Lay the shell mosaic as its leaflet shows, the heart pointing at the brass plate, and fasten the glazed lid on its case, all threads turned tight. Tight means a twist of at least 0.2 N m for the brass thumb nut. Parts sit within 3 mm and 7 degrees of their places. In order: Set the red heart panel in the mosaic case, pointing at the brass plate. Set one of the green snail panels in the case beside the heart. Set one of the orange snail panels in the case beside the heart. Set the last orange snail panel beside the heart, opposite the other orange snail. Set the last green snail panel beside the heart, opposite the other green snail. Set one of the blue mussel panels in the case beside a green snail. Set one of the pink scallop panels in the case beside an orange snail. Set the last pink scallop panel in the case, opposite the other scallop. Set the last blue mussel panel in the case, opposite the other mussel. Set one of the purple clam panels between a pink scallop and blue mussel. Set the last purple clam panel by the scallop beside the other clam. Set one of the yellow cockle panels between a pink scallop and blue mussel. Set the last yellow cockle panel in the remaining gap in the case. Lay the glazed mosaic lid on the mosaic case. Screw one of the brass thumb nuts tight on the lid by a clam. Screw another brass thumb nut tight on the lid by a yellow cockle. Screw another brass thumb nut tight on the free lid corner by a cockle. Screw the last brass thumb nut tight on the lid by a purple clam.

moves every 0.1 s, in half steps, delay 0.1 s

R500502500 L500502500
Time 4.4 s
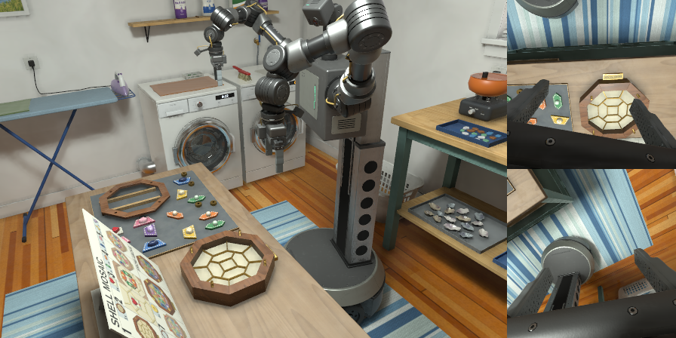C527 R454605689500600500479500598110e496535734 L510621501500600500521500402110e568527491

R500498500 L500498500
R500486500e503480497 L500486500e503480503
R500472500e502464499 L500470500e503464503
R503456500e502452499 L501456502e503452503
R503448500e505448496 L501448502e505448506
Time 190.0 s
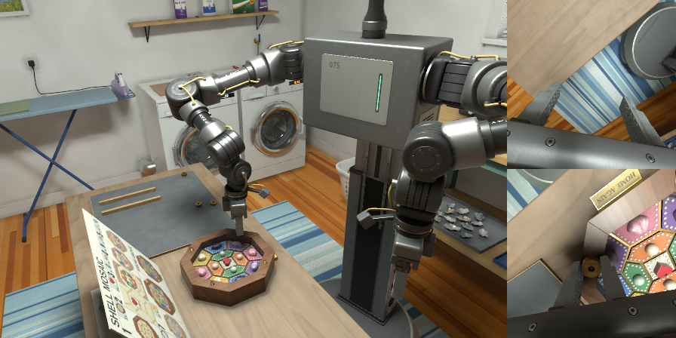C527 R482673487500600500512500401025e444578526 L568638394497600501541500591081e622547373

R500502500499616498500e498506510
R500502500497616500500e499488498
R500502500498612501500e498482494
R500502500500612500500
R500502500500616500500
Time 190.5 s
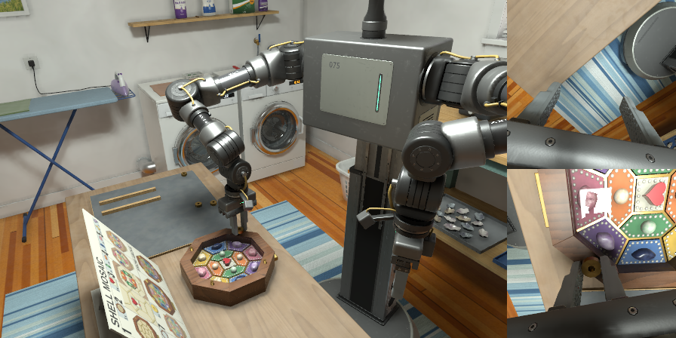C527 R482673487500600500416500446025e444579527 L568638394497600501541500591081e623547373

R500502500500614500500e500506506
R500502500500614500500
R500502500500606500513e498496501
R500502500500572500500
R500502500500524500500
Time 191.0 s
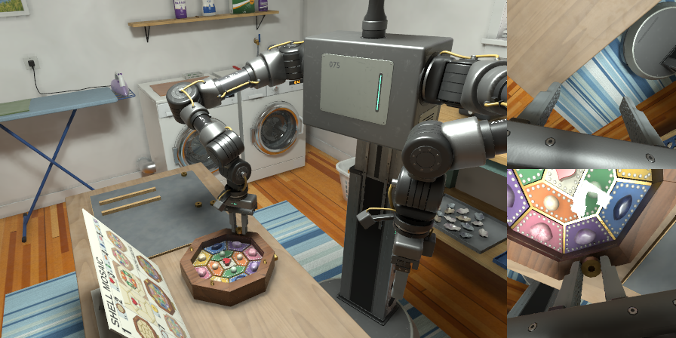C527 R482673487500600500409500542029e444581528 L568638394497600501541500591081e622547373

R501502502500462500500e497486497
R500502500500414500500
R500502500500390500500
R500502500500386500500e499482493
R500502500500384500500
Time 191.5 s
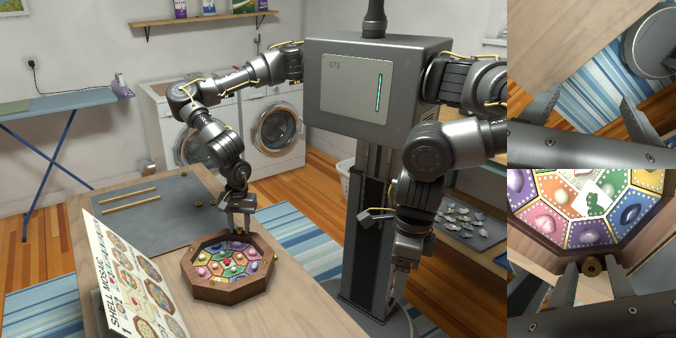C527 R482673487500600500401500517038e444579527 L568638394497600501541500591081e622547373

R500502500500384500500
R498502501500388500500e501476489
R500502500500386500500
R500502500500386500500
R500502500500386500500
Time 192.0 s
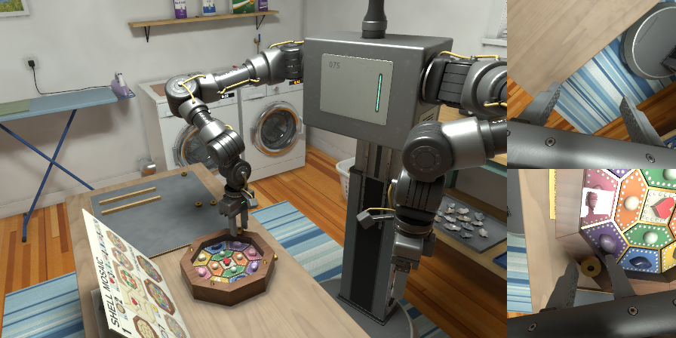C527 R481673487500600500442500418038e444575525 L568638394497600501541500591081e622547373

R500500500500386500500
R500502500500384500500e501476489
R500502500500384500500
R500502500498386501500
R501502502500386500500
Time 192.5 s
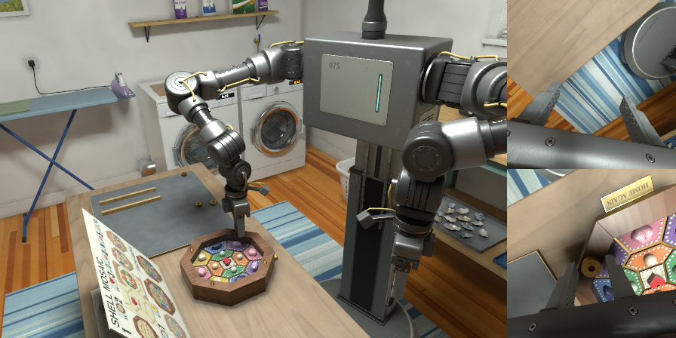C527 R481673487500600500540500408038e444572522 L568638394497600501541500591081e623547373

R501502502500386500500e504478489
R499502498500386500500
R500502500500388500500
R500502500500386500500
R500502500500384500500e500494500
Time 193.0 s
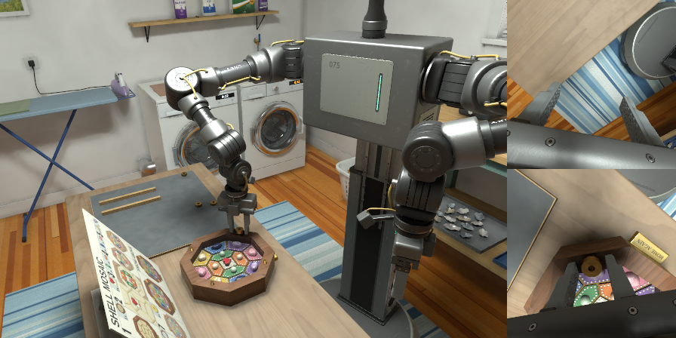C527 R482673487500600500599500485038e445568520 L568638394497600501541500591081e622546373

R500502500500384500500
R498502501500384500500
R500502500500386500500e498494501
R500502500500388500500e498500504
R501502502500386500500
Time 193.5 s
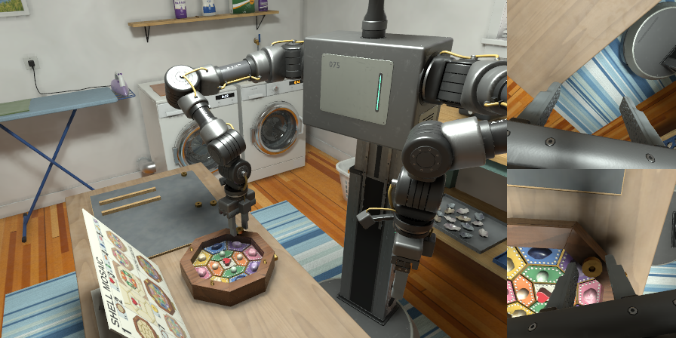C527 R481673487500600500571500570038e445567520 L568638394497600501541500591081e622547373

R500500500500386500462
R500502500500384500500
R500504500500392500500
R500502500500430500500
hold
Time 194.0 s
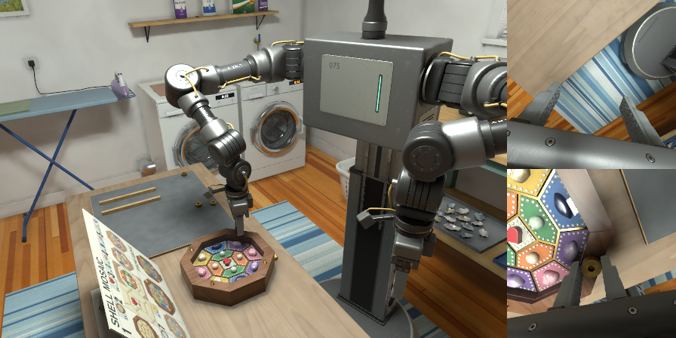C527 R482673487500600500469500595025e445566519 L568638394497600501541500591081e623547373

hold
hold
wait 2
R500502500500544500500
R500502500500590500500
R500502500500612500500e497506508
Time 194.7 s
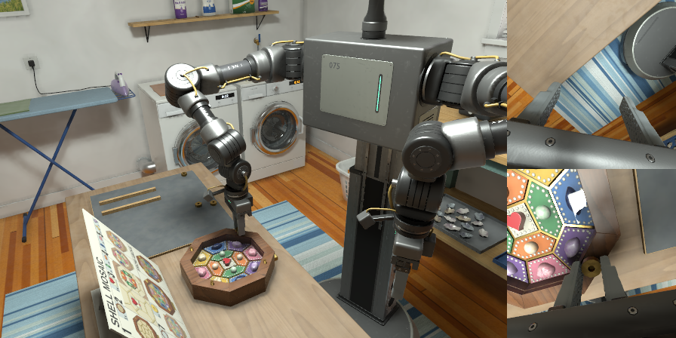C527 R482673487500600500460500592025e445566519 L568638394497600501541500591081e623547373

R500502500500614500500
R500502500500614500500
R500502500500614500500
R500502500500614500500
R500502500500614500500e497506508
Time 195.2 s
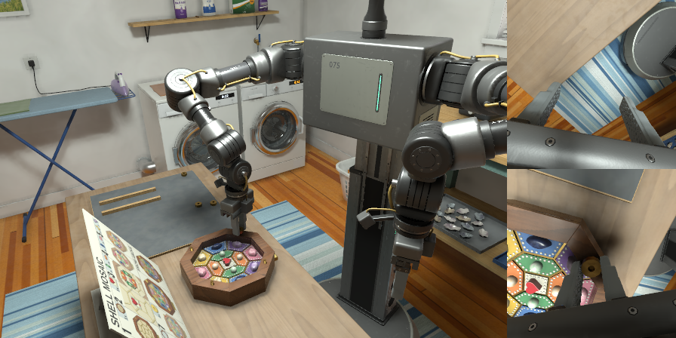C527 R482673487500600500563500577025e445570522 L568638394497600501541500591081e622547373

R500502500500614500500
R500502500500614500500
R500502500500614500500e497506508
R500502500499614498500
R500502500499614498500
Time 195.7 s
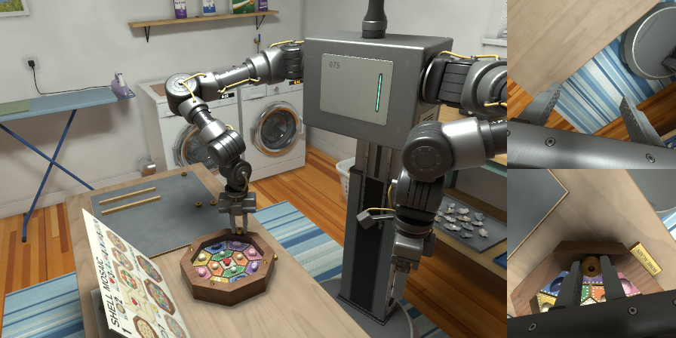C527 R482673487500600500599500486025e444574524 L568638394497600501541500591081e622547373

R500502500500614500500
R500502500500614500500e500504503
R500502500500614500500
R500502500500614500500
R500502500500614500500
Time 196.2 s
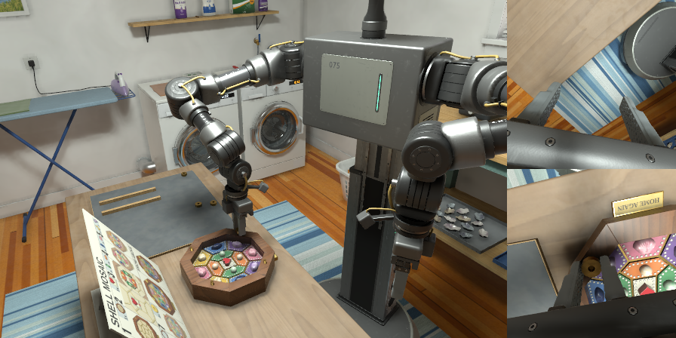C527 R482673487500600500541500409025e444577526 L568638394497600501541500591081e622547373

R500502500498614501500e498506507
R500502500498616501500
R500502500499614498500e498498504
R500502500499612498500e497482497
R500502500498612501500
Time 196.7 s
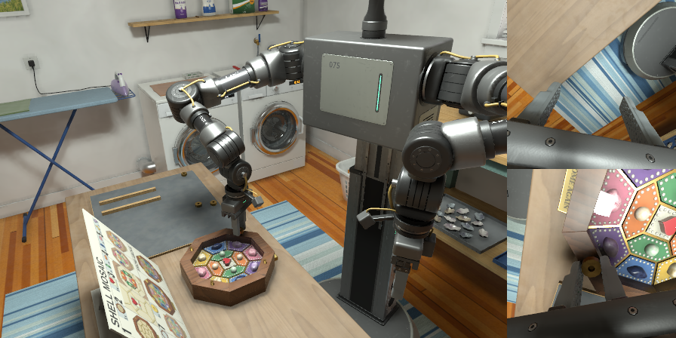C527 R482673487500600500443500418025e444580527 L568638394497600501541500591081e622547373

R500502500500614500500
R500502500500614500500e498506507
R500502500498614501500e497488497
R500502500498616501500e497486497
R500502500500608500513
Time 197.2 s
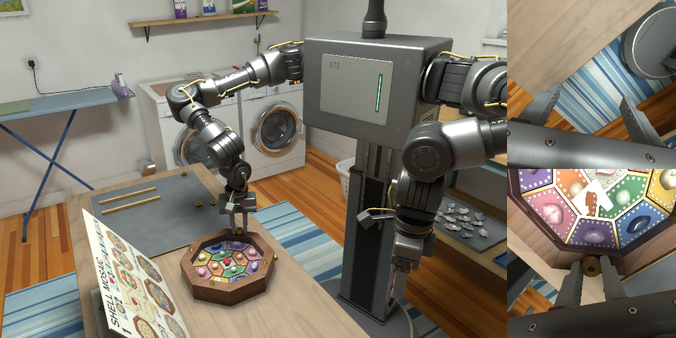C527 R482673487500600500400500504025e444580527 L568638394497600501541500591081e623547373

R500502500500570500500
R500502500498524501500
R500502500500462500500e497486497
R500502500500414500500
R500502500500390500500
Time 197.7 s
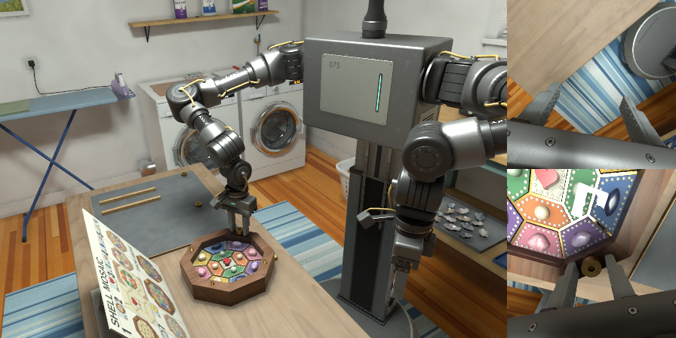C527 R482673487500600500411500545038e444580527 L568638394497600501541500591081e622547373

R500502500500386500500e498476491
R500502500500386500500
R500502500500384500500
R501502502500386500500
R500502500500386500500e501476489
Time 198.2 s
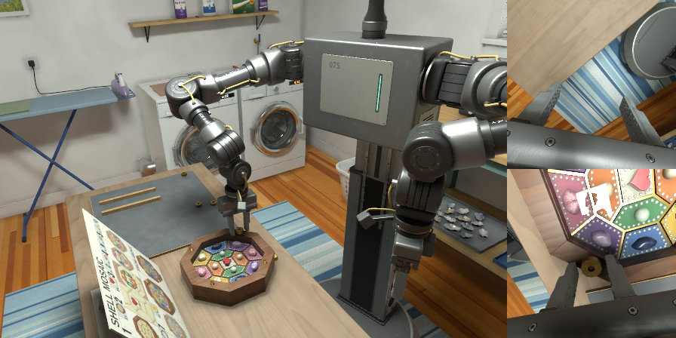C527 R482673487500600500414500448038e444576525 L568638394497600501541500591081e622547373

R500502500501386502500
R499502498501386502500
R500502500500386500500
R500502500500386500500
R498502501500386500500e499476493
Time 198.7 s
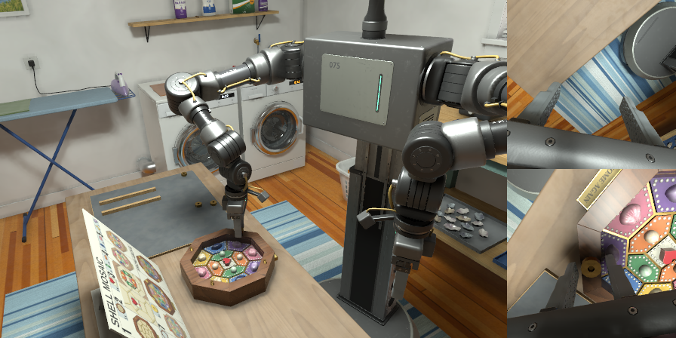C527 R482673487500600500489500401038e444573523 L568638393497600501541500591081e623547373

R500502500500386500500
R500502500500386500500
R501502502500386500500e502476490
R500502500500384500500
R500502500500386500500e500494500
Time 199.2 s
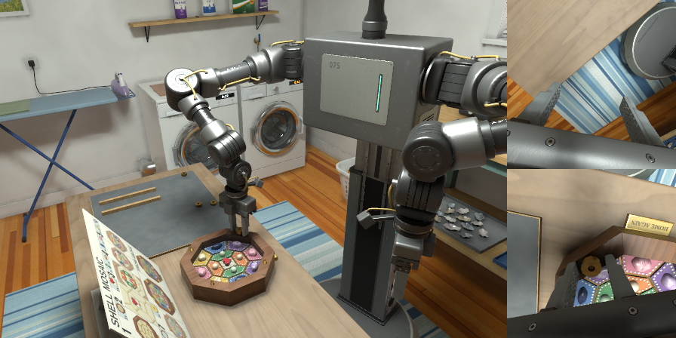C527 R481673487500600500585500447038e445569520 L568638393497600501541500591081e623547373

R500502500500386500500
R500502503500386500500
R500502500500384500500
R502502499500386500500e498500504
R500502500500386500500
